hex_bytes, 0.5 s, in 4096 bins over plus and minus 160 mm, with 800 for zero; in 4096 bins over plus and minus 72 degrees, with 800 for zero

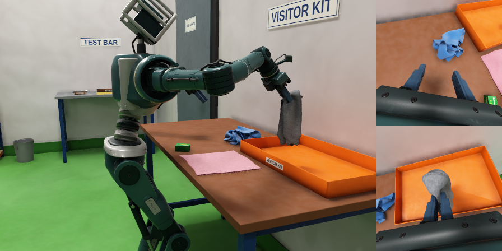R 388 147 1227, 59 78 21, 33 1 -94, 8. L 89 216 1777, 65 74 -16, -25 0 -97, 59. Base. Camera 434, 0 20 98, 100 1 0

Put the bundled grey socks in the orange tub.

926DB89297FF813800F3C800800800800800800774800800800
